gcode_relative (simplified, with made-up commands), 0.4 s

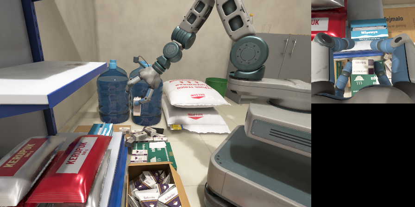R 623 236 417, 49 44 -75, 6 -88 -47, 61, tips 0 -37 155, 33 0 155, 0 43 157, -43 0 157. Camera 73 735 644, 60 -73 -33, -76 -65 4

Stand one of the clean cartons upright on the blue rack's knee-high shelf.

G91 G1 X-34.2 Y54.5 Z70.9 A0.1 B0.6 C1.1 S46.4
